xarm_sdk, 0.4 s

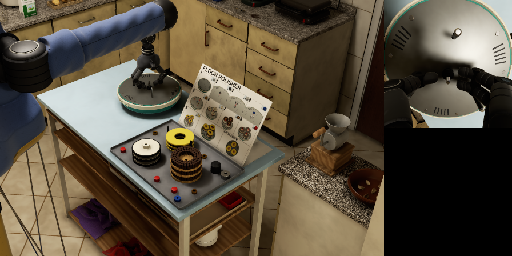R 913 -99 90, -1 0 -100, -74 67 1, 38, tips 0 -31 158, 15 29 160, -15 29 160. Base. Camera -885 -1337 1393, 71 40 -58, 49 -87 1
arm.set_servo_cartesian([913.0, -98.9, 89.8, 179.6, -0.2, -132.3])
arm.set_gripper_position(213)
arm.move_thumb(0.0, -31.4, 158.2)
arm.move_index(15.2, 29.1, 160.2)
arm.move_middle(-15.2, 29.3, 160.2)
base.move(0.0, 0.0, 0.0)

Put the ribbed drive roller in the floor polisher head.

arm.set_servo_cartesian([898.7, -126.7, 139.8, 179.7, -0.1, -131.6])
arm.set_gripper_position(236)
arm.move_thumb(0.0, -33.2, 159.2)
arm.move_index(15.2, 31.9, 160.1)
arm.move_middle(-15.2, 31.1, 160.0)
base.move(0.0, -0.1, 0.0)
